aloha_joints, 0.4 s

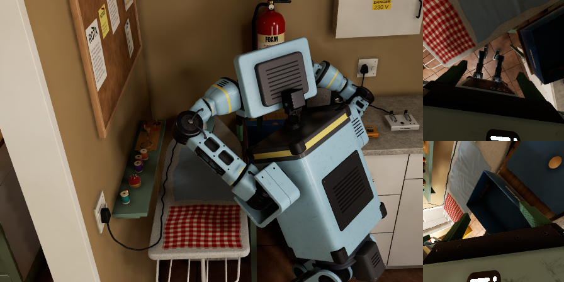R joints 87 81 -26 117 117 -92 38, 408 -345 1119, 24 50 -83, 12 -87 -49, 110. L joints 152 17 -77 110 -50 98 -80, 299 20 1178, 0 0 -100, 0 -100 0, 110. Torso joints 401. Base. Camera -681 1222 2095, 60 -60 -52, -73 -68 -6
[2.649, 0.297, -1.338, 1.926, -0.879, 1.712, -1.391, 1.00, 1.512, 1.411, -0.447, 2.039, 2.042, -1.598, 0.669, 1.00, 0.401, 0.000, 0.000, 0.000]

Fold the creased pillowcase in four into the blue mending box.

[2.646, 0.298, -1.340, 1.929, -0.880, 1.709, -1.391, 1.00, 1.752, 1.162, -0.686, 2.025, 1.914, -1.604, 0.637, 1.00, 0.402, 0.000, 0.000, 0.000]
